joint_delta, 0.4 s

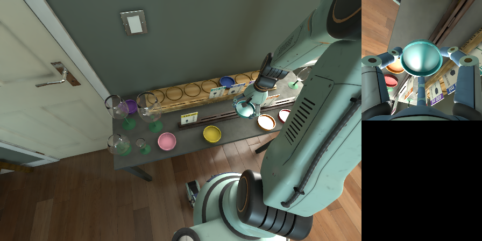R joints 30 20 123 6 31 -35, 331 -203 123, -1 0 -100, 100 0 -1, 85, tips 0 -52 146, 44 24 146, -44 24 147. Torso joints 286. Base. Head -14 62. Camera 34 195 717, 45 -11 -88, -24 -97 0

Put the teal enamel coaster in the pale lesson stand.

R421521355475619605485t500514498i479489496m521489496 B500500500 E501500
